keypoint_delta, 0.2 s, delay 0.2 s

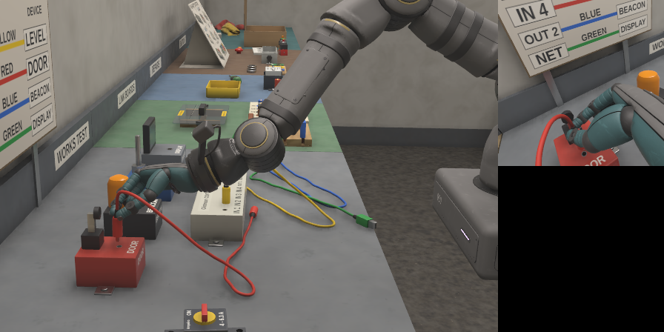R -175 332 856, -62 50 -61, -69 3 73, 0, tips 12 33 104, 14 48 105, 5 38 53. Base. Camera 1290, 0 29 96, 100 -1 0

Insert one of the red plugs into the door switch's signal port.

R500512501502499497502500497t501511496i501490496m500500500 B500500500
